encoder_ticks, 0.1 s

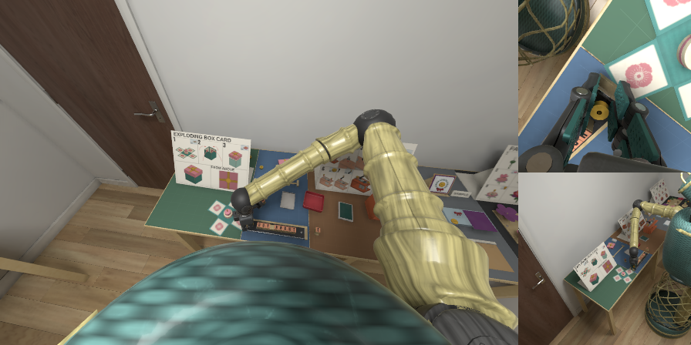R joints 87 17 59 125 -111 -66 8, 437 64 46, 0 -1 -100, 97 26 -1, 22. Torso joints 782. Base. Camera 126 2 824, 62 1 -78, 2 -100 0
3043,2242,2714,3467,780,1298,2140,22,782,0,0,2048

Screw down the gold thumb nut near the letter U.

3003,2268,2756,3457,768,1260,2421,16,783,0,0,2048
